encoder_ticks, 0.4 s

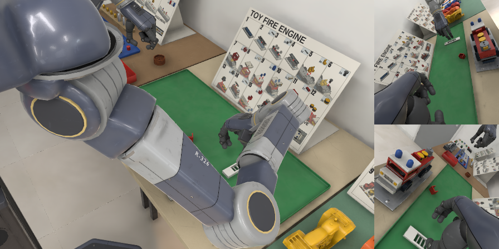R joints 45 49 -80 71 85 -75 -77, 469 -133 75, -1 1 -100, -8 100 1, 39, tips 15 20 124, 24 74 125, 6 74 125, -10 40 66, -21 39 60. L joints 36 29 -7 94 46 -115 -68, 439 290 192, 0 0 -100, -47 88 0, 19, tips 16 -23 106, 17 -71 108, 6 -43 74, -10 -40 66, -21 -39 60. Torso joints 693. Base. Camera -5 -564 748, 43 59 -68, 81 -58 1
2558,2610,1139,2856,3016,1198,1173,39,15,20,124,24,74,125,6,74,125,-10,40,66,-21,39,60,2460,2376,1966,3119,2571,737,1270,19,16,-23,106,17,-71,108,6,-43,74,-10,-40,66,-21,-39,60,693,0,0,2048

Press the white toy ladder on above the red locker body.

2575,2595,1138,2823,3002,1237,1173,39,15,20,124,24,74,125,6,73,125,-10,40,66,-21,39,60,2459,2376,1966,3119,2571,737,1270,19,17,-23,107,17,-71,108,6,-44,73,-10,-40,65,-21,-39,60,693,0,0,2048
